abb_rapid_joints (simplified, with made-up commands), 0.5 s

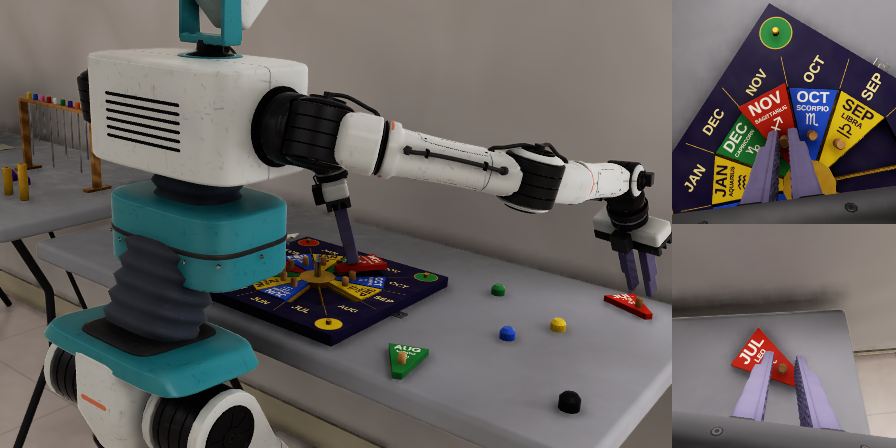R joints 73 49 -76 46 -103 53 11, 679 -533 57, 49 -11 -87, -22 -97 0, 26. L joints 97 14 -110 107 79 -60 47, 414 -38 62, 18 -20 -96, -76 -65 -1, 11. Torso joints 298. Base. Camera -773 -906 573, 76 58 -29, 62 -79 4
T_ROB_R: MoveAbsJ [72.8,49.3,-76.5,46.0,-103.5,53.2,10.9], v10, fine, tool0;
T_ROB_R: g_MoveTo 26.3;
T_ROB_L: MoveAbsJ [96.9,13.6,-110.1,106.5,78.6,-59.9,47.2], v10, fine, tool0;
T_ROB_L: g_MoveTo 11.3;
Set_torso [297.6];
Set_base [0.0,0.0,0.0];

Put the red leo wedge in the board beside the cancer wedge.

T_ROB_R: MoveAbsJ [71.1,48.1,-76.6,44.2,-103.6,51.0,11.0], v40, fine, tool0;
T_ROB_L: MoveAbsJ [95.6,13.6,-111.3,106.8,76.3,-59.1,47.8], v30, fine, tool0;
T_ROB_L: g_MoveTo 0.0;
Set_base [-0.1,0.0,0.0];
